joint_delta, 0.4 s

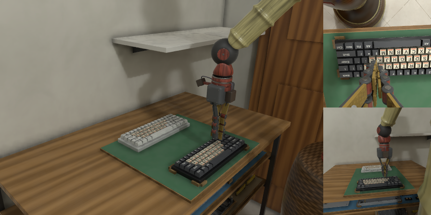R joints -35 -6 34 111 0 41 -156, 379 243 84, 0 0 -100, -19 98 0, 0. Torso joints 95. Camera -173 912 512, 73 -57 -37, -61 -79 2

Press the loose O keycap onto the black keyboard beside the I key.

R459452457506502583539553
